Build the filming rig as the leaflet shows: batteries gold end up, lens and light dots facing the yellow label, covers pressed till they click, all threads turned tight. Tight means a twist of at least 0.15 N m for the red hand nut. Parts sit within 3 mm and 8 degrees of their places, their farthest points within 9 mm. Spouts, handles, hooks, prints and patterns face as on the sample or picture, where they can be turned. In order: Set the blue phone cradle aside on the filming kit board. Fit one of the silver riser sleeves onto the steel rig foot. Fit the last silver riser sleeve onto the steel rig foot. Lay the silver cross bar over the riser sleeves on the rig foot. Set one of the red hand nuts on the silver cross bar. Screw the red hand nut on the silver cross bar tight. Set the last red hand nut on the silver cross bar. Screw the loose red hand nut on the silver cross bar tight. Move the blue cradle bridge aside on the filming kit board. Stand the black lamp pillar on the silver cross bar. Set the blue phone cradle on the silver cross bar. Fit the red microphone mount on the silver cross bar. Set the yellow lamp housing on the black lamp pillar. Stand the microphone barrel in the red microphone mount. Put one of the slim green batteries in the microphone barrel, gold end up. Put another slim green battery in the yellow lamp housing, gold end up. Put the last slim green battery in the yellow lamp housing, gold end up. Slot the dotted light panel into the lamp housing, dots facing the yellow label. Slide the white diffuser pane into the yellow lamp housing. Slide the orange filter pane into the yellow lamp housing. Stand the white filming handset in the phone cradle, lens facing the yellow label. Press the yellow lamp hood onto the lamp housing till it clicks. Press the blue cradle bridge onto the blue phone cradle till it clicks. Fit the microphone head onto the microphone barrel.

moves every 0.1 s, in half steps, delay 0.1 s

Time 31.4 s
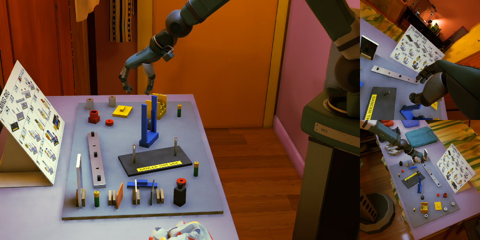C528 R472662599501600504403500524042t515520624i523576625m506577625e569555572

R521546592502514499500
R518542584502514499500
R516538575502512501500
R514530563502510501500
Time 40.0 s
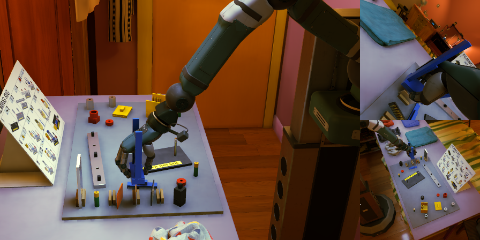C528 R474695542499600505402500480029t517524624i524568625m506567625e557574557

B446500500
B440500500
B435500500
B432500501
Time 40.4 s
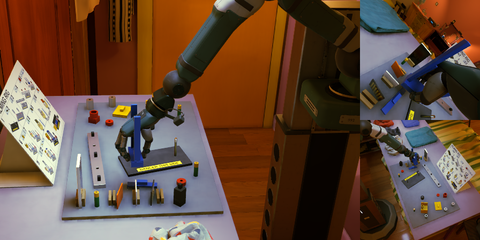C528 R471695565499600505402500480029t516524624i524568626m506568625e555574579

B431500501
B430500501
B430500500
B432500500
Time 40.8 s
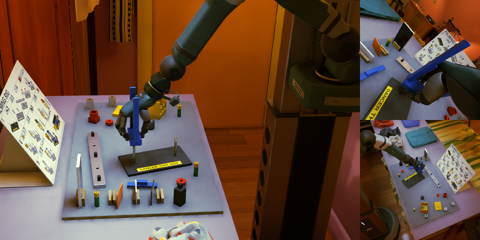C528 R468695594499600505402500479029t516524624i524568626m506568625e552574608

B435500500
B440500501
B446500501
B453500500
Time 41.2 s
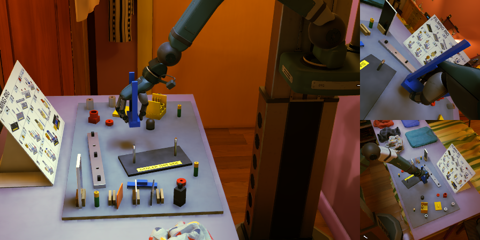C528 R465695622499600505402500479029t516524624i524568626m506568625e549574636

B459500500
B467500500
B476500500
B486500500
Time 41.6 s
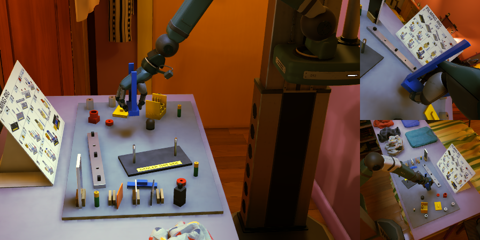C528 R463695640499600505402500479029t516524624i524568626m506568625e547574654

hold
hold
hold
hold
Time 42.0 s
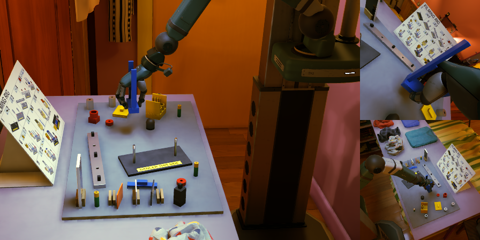C528 R463695643499600505402500479029t516524624i524568626m506568625e547574658

R501496502
R499484498
R496480495
R490512493502496499500
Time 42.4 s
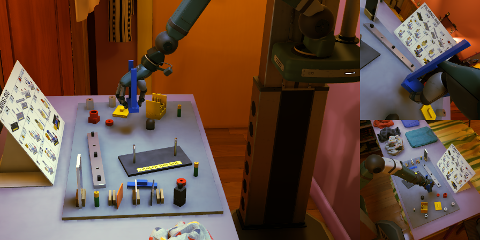C528 R463693643499600505402500479029t516524624i524568626m506568625e547573658

R481552487502494501500
R477576484502494501500
R477574484502494499500
R483564486502496499500
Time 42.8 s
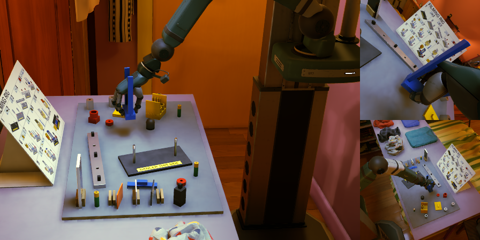C528 R459702640498600507403500476029t516524624i524568626m506568625e542580656

R486552489502496501500
R491538492
R494524495
R498510499
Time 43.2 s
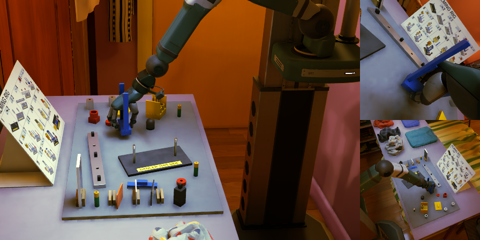C528 R456714638498600508404501473029t516524624i524568626m506568625e537591654

R502504499
hold
R500498500500500500500
R500498500
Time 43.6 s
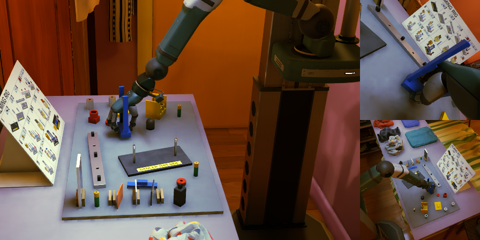C528 R456715638498600508404500473029t516524624i524568626m506568625e536592654

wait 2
R500500500
R500502500498504501500
R500504500496506499500
R500506500496506499500
R500506500
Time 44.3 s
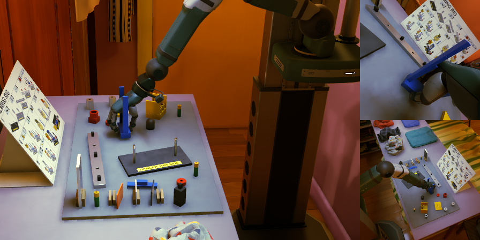C528 R456716638499600506403500475029t516524624i524568626m506568625e536593654

R500506500
R500504500
R500504500
R500504500
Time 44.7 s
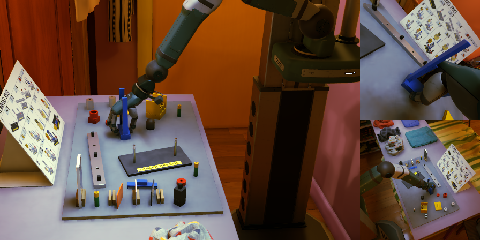C528 R456717638499600505403500476029t516524624i524568626m506568625e536594654

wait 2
Rt500510498i499495499m500495498
Rt501500500i500499500m500499500
Rt500498500i500502500m500502500
Rt500496500i500504500m500504500
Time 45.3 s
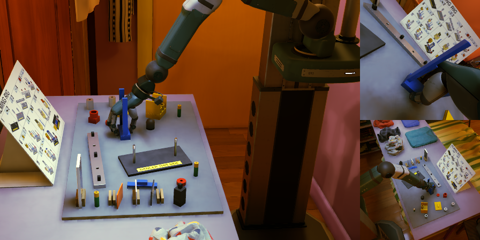C528 R456718638499600505403500476031t516522625i524568626m507568625e536594654

Rt500492500i500511500m500510500
Rt499492500m500509500
Rt499496500i500506500m500506500
hold
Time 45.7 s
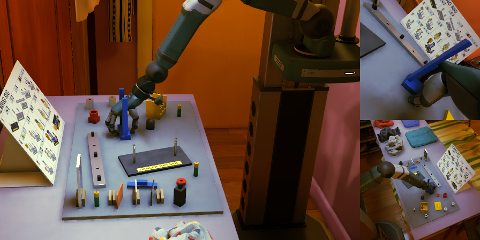C528 R456718638499600505403500476048t516515625i524578626m507577625e536594654

hold
Rt500501500i500499500
hold
R500498500
R500490500
R500476500
R500454500
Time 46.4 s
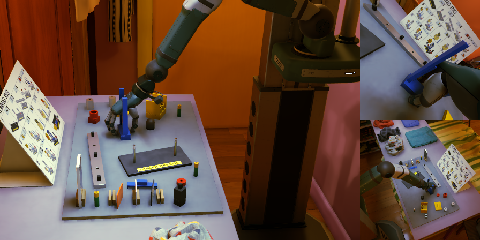C528 R456716638499600505403500476047t515516624i524578626m507578625e536594654

R500434500
R502418499
R500406500
R500404500
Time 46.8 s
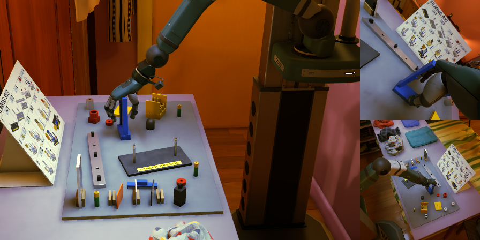C528 R456701638498600505403500476047t515516624i524578626m507578625e540584655

R500412500
R500426500
R500440500
R500454500
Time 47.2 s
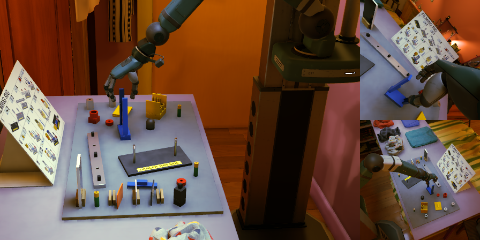C528 R456684638498600505403500476047t515516624i524578626m507578625e548573656

R500466500
R500478500
hold
hold
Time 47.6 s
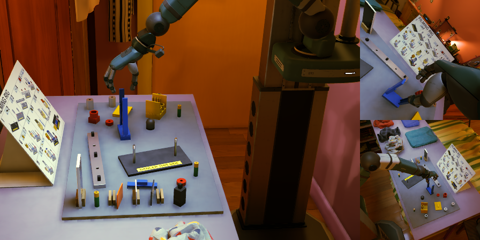C528 R456677638499600505403500476047t515516624i524578626m507578625e551569657

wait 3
Rt500499500i500502500
Rt500493501i499508501m500504501
Rt500484501i498516501m499513501
Rt500477499i498523499m498522500
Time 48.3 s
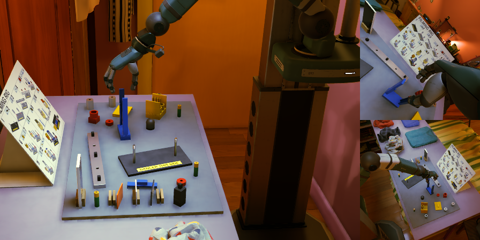C528 R456677638499600505403500476054t515512625i524583627m507580626e551569657

Rt500479497i498520497m498523499
hold
Rm499508499
Rt500497500
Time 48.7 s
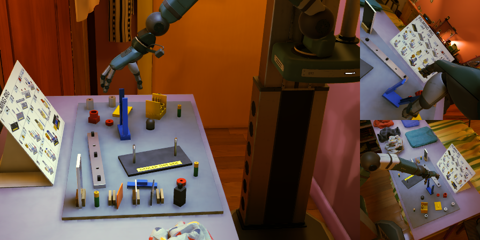C528 R456677638499600505403500476096t515490623i521605624m505605625e551569657

hold
hold
R499482502t500511501i500492501m500494500
R494466508500502500500t500517501i500483501m500488500
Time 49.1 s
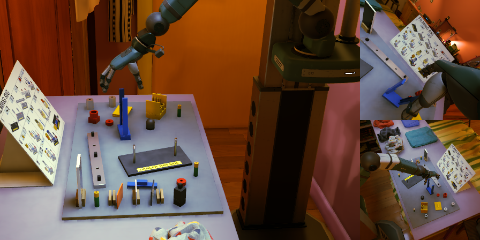C528 R456677638499600506403500476096t515488623i521606624m504606625e551569657

R481468527498508501500m500488500
R464486548498512499500t500513500i500487500m500488500
R451516567498514499500t500513500i500487500m500488500
R445540575498516499500t500513500i500487500m500488500
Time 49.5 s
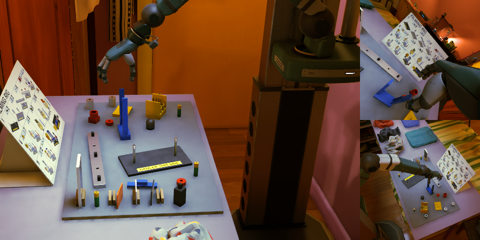C528 R450672645499600505402500483068t515506624i521587625m504591625e551568659

R443552577498518501500t500511500i500489500m500488500
R442554580498516501500t500503500i500495500m500489500
R442554580498516501500t500502500i500497500m500495500
R442554580499516502500t500498500i500501500m500499500
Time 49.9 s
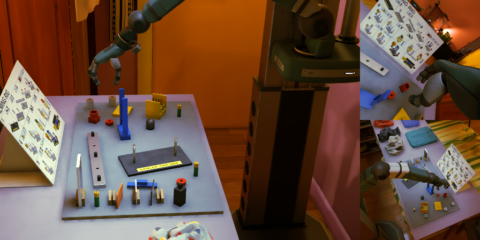C528 R438683661501600503400501495044t515517624i521575625m504577625e542580665

R443552577497516503500t500504500i500497500m500500499
R445552577499514502500t500502500i500499500m500498500
R450548571498512501500t500505500i500497500
R457544560498512501500t500501500i500501500
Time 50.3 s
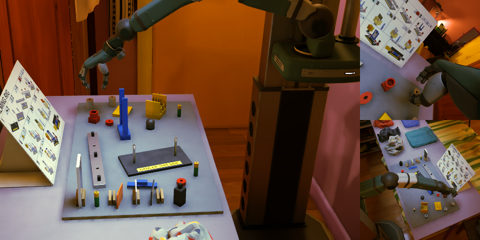C528 R426695677501600501400501506040t515519624i521573625m504576625e533597672

R469542544499508502500t500506500i500497500
R479542529499504502500t500499500i500502500
R490536515501502502500i500501500
R495528506
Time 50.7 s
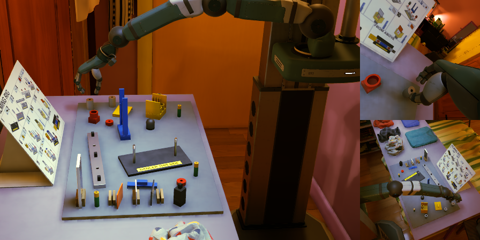C528 R420704685501600500401501511037t515522624i521573625m504575625e530614676

R499514502
hold
hold
hold
hold
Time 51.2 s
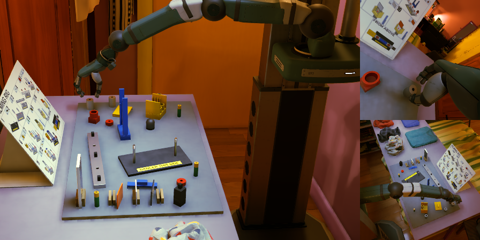C528 R420706686500600500401500511039t515520624i521574625m504575625e529618677

R500518500
R500534500
R500536500
R502528499
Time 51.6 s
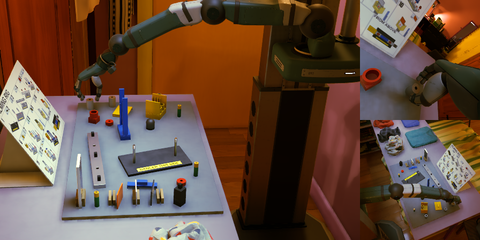C528 R420711686500600500401500511039t515520624i521574625m504575625e529621677

R502514499
R500504500
hold
R500500500
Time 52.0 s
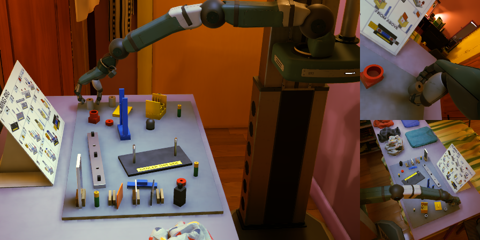C528 R420714686500600500401500511039t515520624i521574625m504575625e529625677

Rt500505500i500496500m500495500
hold
Ri500496500m500495500
Rt500504500i500496500m500495500
Rt500504500i500496500m500495500
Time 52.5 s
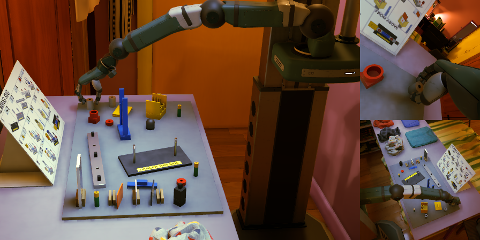C528 R420714686500600500401500511031t515524624i521570625m504570625e529625677

Ri500496500m500495500
Rt500504500i500496500m500495500
Rt500504500i500496500m500495500
Rt500499500i500496500m500495500
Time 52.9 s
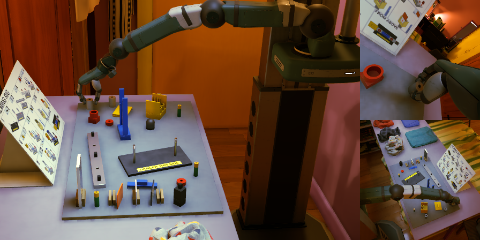C528 R420714686500600500401500511022t515527624i521566625m504564625e529625677

Rt500503499i500499499m500500499
Rt501509498i500497499m500499499
Rt501515496i500495498m500498498
Ri499493498
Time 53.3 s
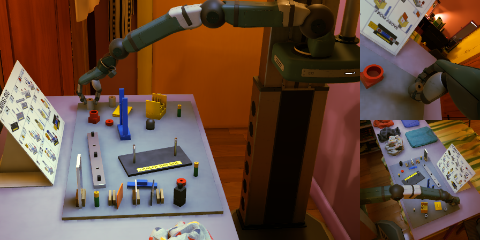C528 R420714686500600500401500511021t515528624i521564625m504563625e529625677

Ri499492498m500495499
hold
Rm500495498
hold
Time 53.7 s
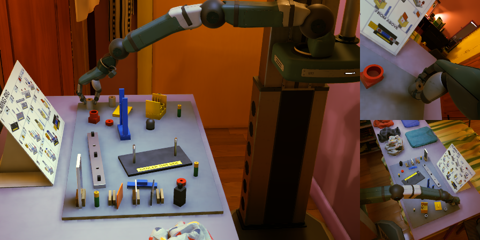C528 R420714686500600500401500511019t515530624i521564625m504563625e529625677

R500498500
R500482500
R500462500
R500436500
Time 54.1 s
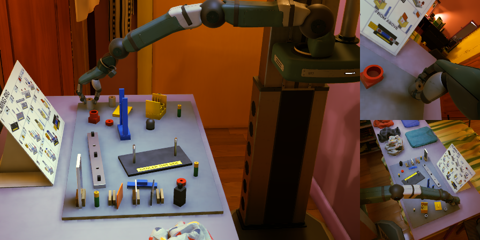C528 R420712686500600500401500511019t515530624i521564625m504563625e529623677

R500418500
R500402500
R502394499
R502388499
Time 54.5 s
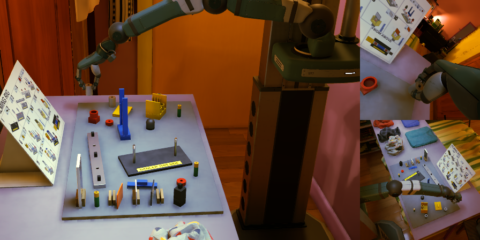C528 R420696686500600500401500511019t515530624i521564625m504563625e530610677

R502388499
R510392491
R520400477500498500500
R543426456500494500500
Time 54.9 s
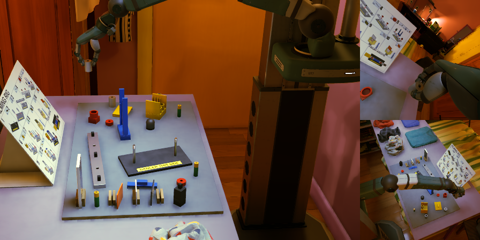C528 R421673685500600500401500511019t515530624i521564625m504563625e535595676

R561458436499492498500
R572490425499490498500
R575510422500488500500
R575520422500486500500
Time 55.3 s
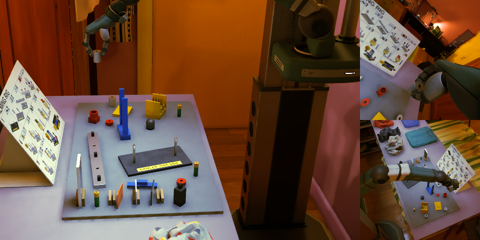C528 R432662673500600500400500506019t515530624i521564625m504563625e544577671

R574520420499486498500t499511497i500491498
R574520418499486498500
R574520418499486498500
R576520419499486498500
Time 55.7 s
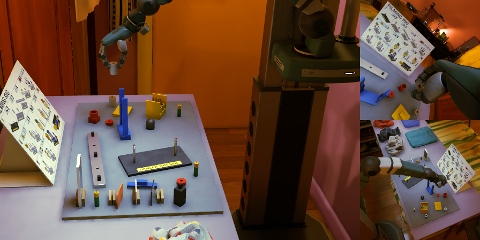C528 R448667656499600500400499496019t515530624i521564625m504563625e552567664

R576520419499484498500
R574520418500484500500
R574522418500484500500
R576522417499482498500t502512497
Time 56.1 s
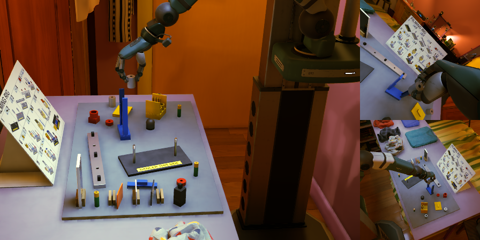C528 R465671640499600500401499484019t514529624i521563625m504563625e559561658

R576520417499482498500
R576520417500480500500
R576520417500480500500
R576522419499480498500
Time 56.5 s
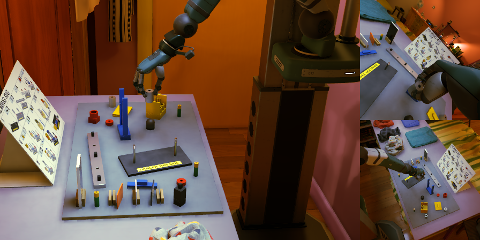C528 R481676623499600500404499471019t515529624i521563625m504563625e564558652

R572522420499480498500
R563532431500482500500
R551544446500486500500
R533550463499492498500
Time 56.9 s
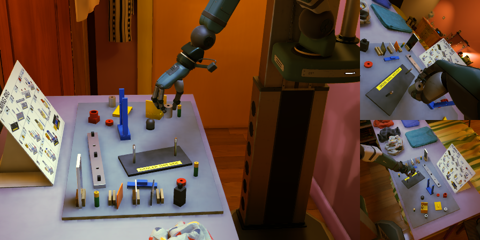C528 R495681607500600500410500457019t515529624i521563625m504563625e567558645

R519550478499496498500
R509540487
R505528494500498500500
R501514498
